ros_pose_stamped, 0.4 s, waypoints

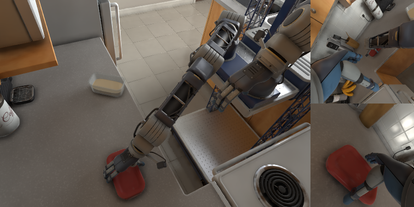R 879 241 24, 0 0 -100, 100 1 0, 81, tips 13 -25 95, 18 103 96, 3 103 97, -11 104 94. L 574 280 332, 0 0 -100, -100 0 0, 81, tips 13 10 103, 18 -89 104, 3 -89 105, -11 -90 102. Camera 940 504 743, -32 -54 -78, -90 44 6
right_pose: {position: {x: 0.8789, y: 0.2412, z: 0.0239}, orientation: {x: 0.704, y: 0.710, z: 0.000, w: 0.001}}
right_gripper: {position: 0.0806}
right_thumb: {thumb_x: 0.0125, thumb_y: -0.0245, thumb_z: 0.0948}
right_index: {index_x: 0.0177, index_y: 0.1029, index_z: 0.0956}
right_middle: {middle_x: 0.0032, middle_y: 0.1030, middle_z: 0.0968}
right_ring: {ring_x: -0.0106, ring_y: 0.1038, ring_z: 0.0936}
left_pose: {position: {x: 0.5741, y: 0.2797, z: 0.3319}, orientation: {x: 0.707, y: -0.707, z: -0.001, w: 0.001}}
left_gripper: {position: 0.0806}
left_thumb: {thumb_x: 0.0126, thumb_y: 0.0103, thumb_z: 0.1033}
left_index: {index_x: 0.0178, index_y: -0.0890, index_z: 0.1043}
left_middle: {middle_x: 0.0034, middle_y: -0.0895, middle_z: 0.1053}
left_ring: {ring_x: -0.0106, ring_y: -0.0901, ring_z: 0.1021}

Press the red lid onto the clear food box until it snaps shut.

right_pose: {position: {x: 0.8791, y: 0.2415, z: 0.0126}, orientation: {x: 0.707, y: 0.707, z: -0.001, w: 0.000}}
right_thumb: {thumb_x: 0.0125, thumb_y: -0.0196, thumb_z: 0.0979}
right_index: {index_x: 0.0177, index_y: 0.0988, index_z: 0.0988}
right_middle: {middle_x: 0.0032, middle_y: 0.1003, middle_z: 0.0985}
right_ring: {ring_x: -0.0105, ring_y: 0.0987, ring_z: 0.0970}
left_pose: {position: {x: 0.5744, y: 0.2788, z: 0.3319}, orientation: {x: 0.707, y: -0.707, z: 0.000, w: 0.000}}
